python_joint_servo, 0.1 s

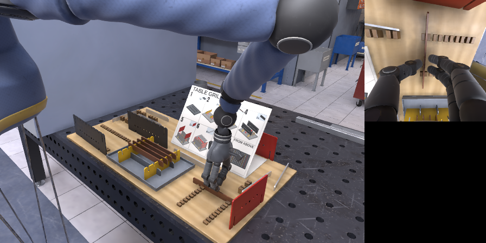R joints 76 84 -114 111 -56 -13 -47, 439 -616 72, -5 2 -100, -94 34 5, 12, tips 0 -18 176, 15 16 178, -15 16 178. Torso joints 892. Base. Camera -388 -810 725, 83 34 -44, 38 -92 2
arm.servo_j([1.318, 1.467, -1.992, 1.936, -0.981, -0.220, -0.818])
arm.gripper.move(0.012)
arm.move_thumb(0.000, -0.018, 0.176)
arm.move_index(0.015, 0.016, 0.178)
arm.move_middle(-0.015, 0.016, 0.178)
torso.move(0.892)
base.move(0.000, 0.000, 0.000)

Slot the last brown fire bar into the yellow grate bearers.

arm.servo_j([1.314, 1.465, -1.993, 1.932, -0.975, -0.220, -0.820])
arm.move_middle(-0.015, 0.017, 0.178)
